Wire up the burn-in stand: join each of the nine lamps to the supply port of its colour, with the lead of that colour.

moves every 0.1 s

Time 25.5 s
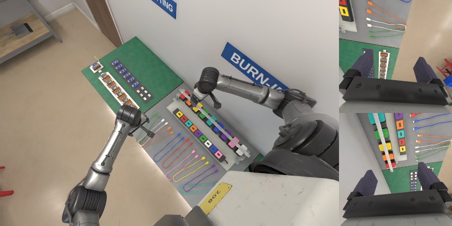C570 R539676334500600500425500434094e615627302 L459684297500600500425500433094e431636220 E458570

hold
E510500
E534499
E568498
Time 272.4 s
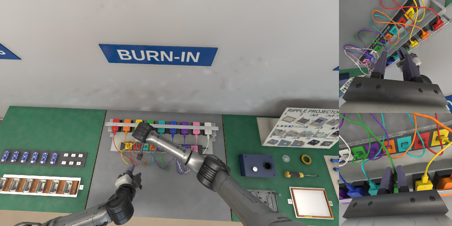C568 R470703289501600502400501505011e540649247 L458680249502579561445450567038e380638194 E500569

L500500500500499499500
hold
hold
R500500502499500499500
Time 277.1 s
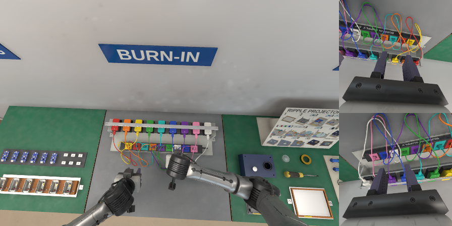C568 R509685262502597524400501505040e586654227 L458680248503590543400500505038e390642182 E500569

R542493478507500500500
R543494477507500500500e548482478
R543493477507500500500
R542493478507500499500
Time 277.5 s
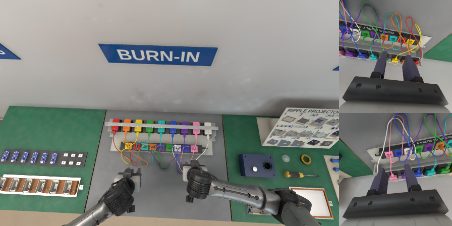C568 R527682253502594534400500505040e605647218 L458680248503590544400500505038e390642182 E500569

R540493478507500499500
R536494480506500500500
R531495483505500500500
R518497491
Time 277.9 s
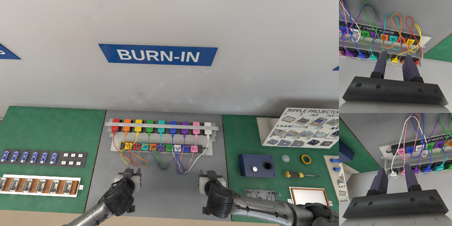C568 R542680245502591542400500505040e621636209 L458680248503590544400500505038e390642182 E500569

R506499497
hold
hold
hold
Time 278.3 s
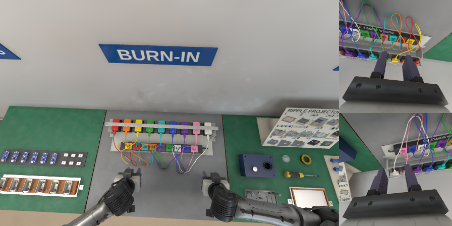C568 R544679244502590543400500505040e622634208 L458680248502590544400500505038e390642182 E500569

hold
hold
hold
hold
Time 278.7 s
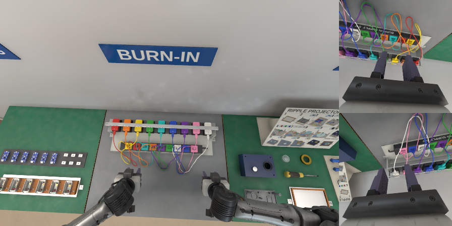C568 R543679244502590543400500505040e622634208 L458680248502590544400500505038e390642182 E500569

hold
hold
hold
hold
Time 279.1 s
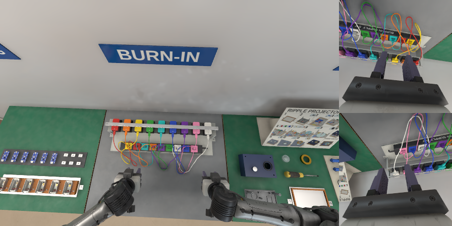C568 R543679244502590543400500505040e622634208 L458680248502590544400500505038e390642182 E500569

done
